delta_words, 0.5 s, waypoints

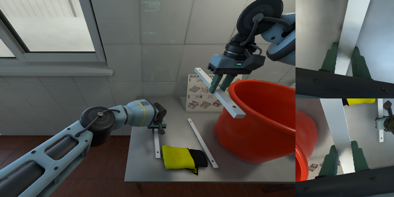R 260 212 304, 0 100 0, -100 0 0, 25. L 56 602 367, 0 100 0, -100 0 -1, 25. Base. Head 0 40. Camera 614, 0 64 77, 100 0 0

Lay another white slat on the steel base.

R right 1 tipaway 0 close 10 L left 23 up 56 near 12 tipaway 0 close 8 B500500500
